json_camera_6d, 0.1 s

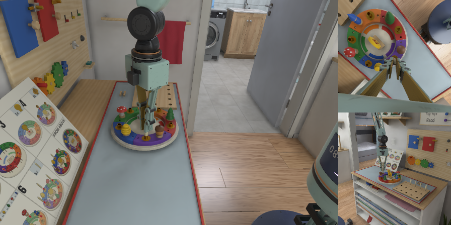R -80 41 779, -6 85 52, 68 42 -61, 10. Base. Camera 557, 6 -85 -52
{"arm": {"position": [-0.080, 0.041, 0.779], "rotation": [0.735, -0.318, 0.599, 0.676, 0.418, -0.607], "gripper": 0.010}, "base": [0.000, 0.000, 0.000]}

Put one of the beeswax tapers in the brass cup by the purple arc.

{"arm": {"position": [-0.080, 0.041, 0.779], "rotation": [0.735, -0.318, 0.599, 0.676, 0.419, -0.607], "gripper": 0.023}, "base": [0.000, 0.000, 0.000]}
